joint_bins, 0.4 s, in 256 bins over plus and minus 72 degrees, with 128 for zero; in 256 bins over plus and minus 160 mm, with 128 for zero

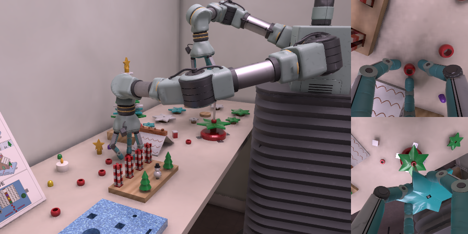R joints 112 13 -100 98 -94 104 27, 418 -5 245, -14 -4 -99, -92 -36 14, 42, tips 0 -1 143, 38 20 146, -38 20 146. L joints 75 31 -80 58 -133 101 43, 624 288 18, 0 0 -100, 66 75 0, 35, tips 0 26 147, 22 -13 147, -22 -13 146. Torso joints 329. Base. Camera 198 1144 455, 27 -91 -30, -96 -29 1

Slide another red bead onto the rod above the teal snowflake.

127 128 128 129 127 127 129 49 128 127 129 128 128 128 128 128 128 128 128 128 127 128 128 128 64 128 128 128 128 128 128 128 128 128 128 128 128 128
